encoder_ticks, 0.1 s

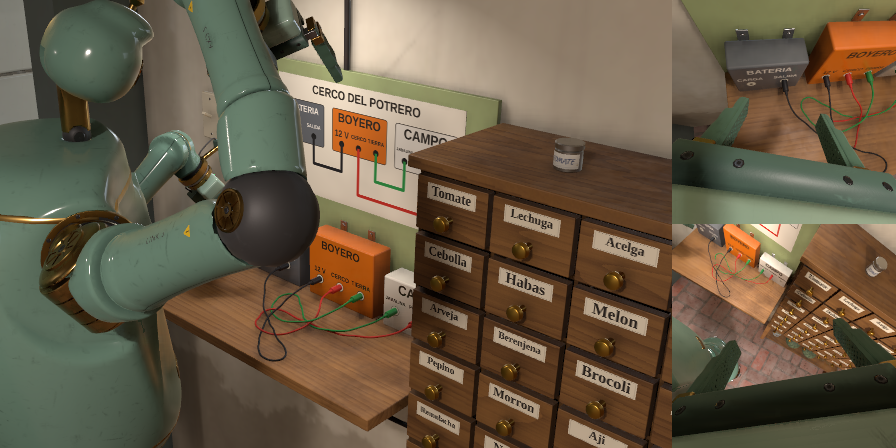R joints 133 52 -55 116 -103 122 -36, 293 -172 616, 54 42 -73, 84 -36 41, 110. L joints -9 30 46 127 82 -112 32, 354 516 190, 64 10 -76, 15 -99 -1, 80. Torso joints 427. Base. Camera 34 -1157 849, 29 88 -37, 95 -31 1
3566,2645,1419,3365,877,3438,1640,110,1946,2389,2573,3496,2986,773,2408,80,427,0,0,2048

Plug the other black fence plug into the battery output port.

done
